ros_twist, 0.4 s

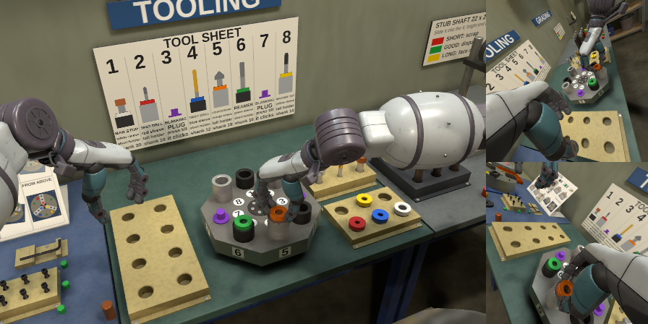R 687 3 145, -1 0 -100, 87 49 -1, 32, tips 22 32 153, 34 84 154, 8 85 155. L 728 332 247, 0 1 -100, -53 85 0, 56, tips 21 -20 153, 34 -96 155, 9 -96 155. Base. Camera 63 318 766, 77 -29 -57, -37 -93 -4

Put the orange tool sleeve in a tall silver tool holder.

right_twist: {linear: {x: 0.000, y: 0.001, z: -0.013}, angular: {x: 0.00, y: 0.00, z: 0.00}}
right_gripper: {position: 0.034}
right_thumb: {thumb_x: -0.003, thumb_y: -0.049, thumb_z: 0.012}
right_index: {index_x: 0.003, index_y: 0.025, index_z: 0.005}
right_middle: {middle_x: 0.000, middle_y: 0.028, middle_z: 0.008}
left_twist: {linear: {x: 0.000, y: 0.000, z: 0.000}, angular: {x: 0.00, y: 0.00, z: 0.00}}
left_gripper: {position: 0.056}
left_thumb: {thumb_x: 0.000, thumb_y: 0.000, thumb_z: 0.000}
left_index: {index_x: 0.000, index_y: 0.000, index_z: 0.000}
left_middle: {middle_x: 0.000, middle_y: 0.000, middle_z: 0.000}
cmd_vel: {linear: {x: 0.000, y: 0.000}, angular: {z: 0.000}}
